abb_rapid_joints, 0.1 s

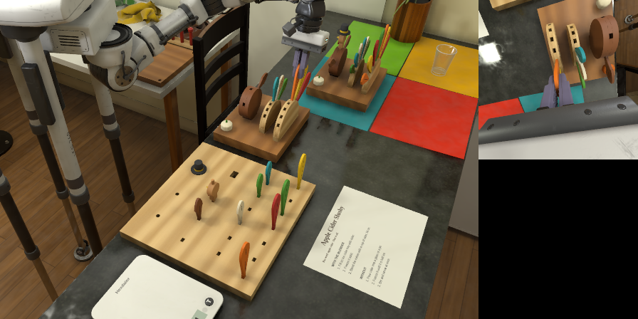R joints -49 108 74 83 62 104 72, 755 8 189, -8 -19 -98, -92 40 0, 5. Torso joints 687. Base. Camera 691 -1056 844, -6 73 -68, 99 10 2
MoveAbsJ [-49.4,107.8,73.5,82.8,61.8,104.3,71.5], vmax, fine, tool0;
g_MoveTo 5.0;
Set_torso [687.4];
Set_base [0.0,0.0,0.0];

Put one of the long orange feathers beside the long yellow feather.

MoveAbsJ [-49.3,107.8,73.6,82.8,61.8,104.4,71.5], vmax, fine, tool0;
g_MoveTo 22.0;
Set_base [-0.2,-0.1,0.0];
